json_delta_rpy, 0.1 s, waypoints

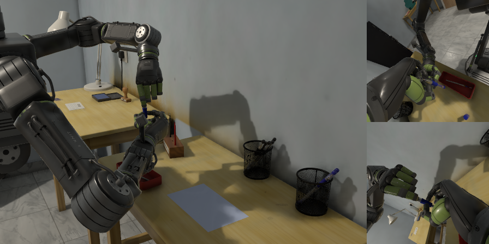R 402 -43 199, 0 98 22, 100 0 0, 2, tips 19 33 107, 20 55 108, 6 45 63, -10 43 56, -22 42 51. L 398 -55 224, 0 -4 -100, 45 89 -3, 14, tips 17 -26 106, 17 -66 108, 6 -44 70, -10 -40 63, -22 -40 56. Base. Camera -32 -1092 564, 45 83 -33, 88 -48 -2

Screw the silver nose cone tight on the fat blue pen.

{"right": {"position": {"x": 0.3, "y": -0.2, "z": -0.7}, "rotation": {"roll": 1.0, "pitch": 1.3, "yaw": -8.5}, "grip": 0.00, "thumb": {"thumb_x": 0.9, "thumb_y": 8.0, "thumb_z": -4.0}, "index": {"index_x": 0.6, "index_y": -9.2, "index_z": -6.2}, "middle": {"middle_x": 0.0, "middle_y": 0.0, "middle_z": -0.1}, "ring": {"ring_x": -0.4, "ring_y": 0.5, "ring_z": 0.2}, "little": {"little_x": 0.4, "little_y": 0.0, "little_z": 0.1}}, "left": {"position": {"x": 1.2, "y": 0.0, "z": 1.0}, "rotation": {"roll": -0.5, "pitch": 1.0, "yaw": 17.5}, "grip": 0.13, "thumb": {"thumb_x": -0.2, "thumb_y": -1.3, "thumb_z": -0.4}, "index": {"index_x": -0.1, "index_y": 0.3, "index_z": -0.1}, "middle": {"middle_x": 0.0, "middle_y": 0.2, "middle_z": 2.3}, "ring": {"ring_x": -0.1, "ring_y": -0.2, "ring_z": 1.0}, "little": {"little_x": 0.0, "little_y": 0.0, "little_z": 2.0}}}
